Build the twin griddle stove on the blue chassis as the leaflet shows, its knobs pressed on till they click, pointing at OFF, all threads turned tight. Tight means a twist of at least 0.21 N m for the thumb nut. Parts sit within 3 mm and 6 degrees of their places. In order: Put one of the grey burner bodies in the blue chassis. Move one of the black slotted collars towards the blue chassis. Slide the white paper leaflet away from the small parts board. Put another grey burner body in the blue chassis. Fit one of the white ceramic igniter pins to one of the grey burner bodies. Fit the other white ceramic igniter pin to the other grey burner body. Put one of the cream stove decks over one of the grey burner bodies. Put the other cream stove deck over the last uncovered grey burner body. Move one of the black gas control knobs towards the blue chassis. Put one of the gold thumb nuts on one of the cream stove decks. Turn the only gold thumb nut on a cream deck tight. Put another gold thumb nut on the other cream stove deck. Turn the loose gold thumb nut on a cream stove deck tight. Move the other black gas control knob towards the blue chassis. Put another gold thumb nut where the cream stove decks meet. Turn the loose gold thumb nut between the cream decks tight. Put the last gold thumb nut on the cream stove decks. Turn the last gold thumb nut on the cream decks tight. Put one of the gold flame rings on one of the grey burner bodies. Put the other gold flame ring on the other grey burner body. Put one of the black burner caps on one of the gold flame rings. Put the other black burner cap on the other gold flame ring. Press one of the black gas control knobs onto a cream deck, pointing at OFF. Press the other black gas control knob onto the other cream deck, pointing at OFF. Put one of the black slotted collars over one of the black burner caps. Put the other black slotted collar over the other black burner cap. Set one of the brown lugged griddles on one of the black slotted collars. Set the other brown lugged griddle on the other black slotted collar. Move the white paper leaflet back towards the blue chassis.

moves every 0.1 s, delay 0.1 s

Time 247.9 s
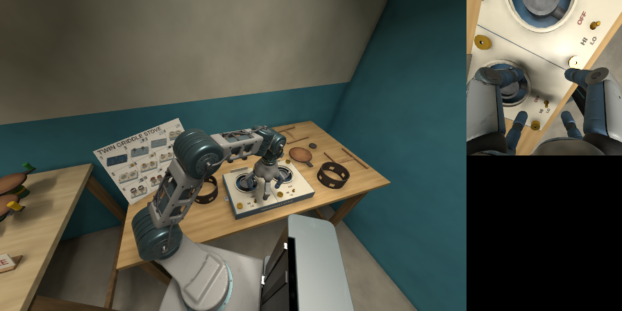C542 R532647362500600501501501400104t500438657i561500658m500561658r439500657e477561319 E423542

R467496503499493500500
R481497502
R493499501
hold
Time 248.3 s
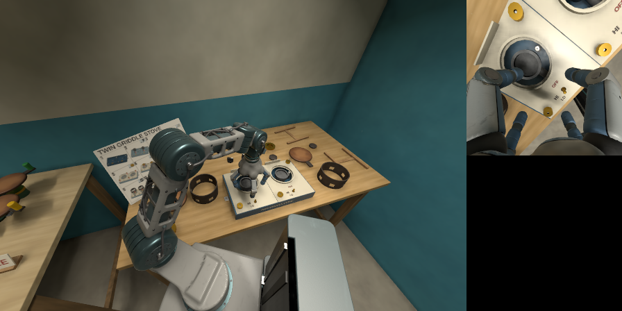C542 R518645363501600500513500401104t500438657i562500658m500562658r439500657e468558315 E423542

hold
hold
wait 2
R501501500
hold
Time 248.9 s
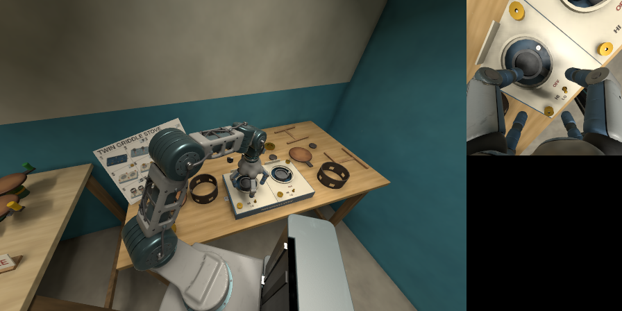C542 R518645363500600500513500401104t500438657i562500658m500562658r439500657e468558315 E423542

hold
hold
B500500501
B496500505
B488500514
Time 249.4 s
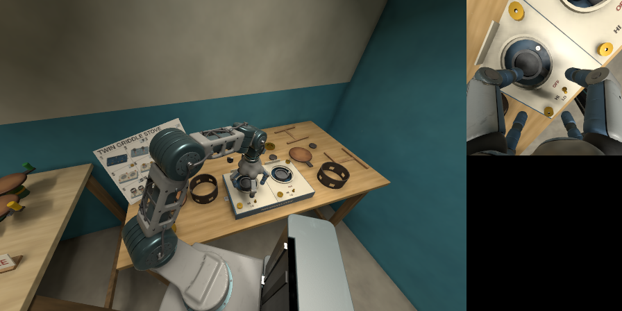C543 R518645363500600500513500401104t500438657i562500658m500562658r439500657e469558315 E423542

B478500523
R501499500 B469499528
R500499500 B462499534
B455499543
